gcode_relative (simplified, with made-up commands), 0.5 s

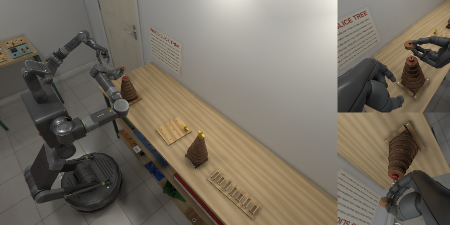R 559 97 311, 96 26 -1, -3 8 -100, 8, tips 15 33 125, 24 56 125, 6 58 126, -11 43 56, -22 41 51. L 509 254 323, -18 -36 -92, -89 46 0, 20, tips 15 -22 124, 15 -71 126, 7 -43 74, -10 -40 66, -22 -39 60. Base. Camera 39 -1077 1253, 42 51 -75, 77 -64 0

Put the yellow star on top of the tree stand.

T1 G91 G1 X-1.6 Y-1.1 Z-38.0 A0.0 B0.0 C0.0 S0.0
T2 G91 G1 X0.0 Y0.0 Z0.0 A0.0 B0.0 C0.0 S20.1
